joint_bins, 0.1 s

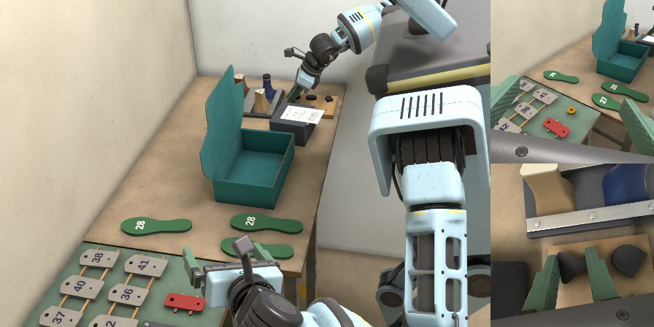R joints 66 85 -73 115 -125 42 37, 451 -445 46, 52 5 -85, 11 -99 1, 29. L joints 2 46 55 109 120 -87 114, 347 467 284, 59 -77 -25, -80 -54 -26, 110. Torso joints 474. Base. Camera 82 1049 934, 28 -76 -59, -95 -29 -8

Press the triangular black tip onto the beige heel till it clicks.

132 128 133 132 128 140 137 0 128 128 128 128 128 128 128 255 128 128 128 128
